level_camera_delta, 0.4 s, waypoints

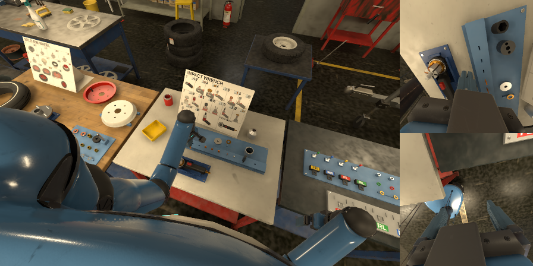R 446 748 52, 0 100 0, 94 0 -34, 94. L -53 784 449, 0 100 1, 73 -1 69, 2. Base. Camera 1733, 1 83 55, 100 -1 0

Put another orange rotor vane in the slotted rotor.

R500500500 L450481456499559501499 B500500500
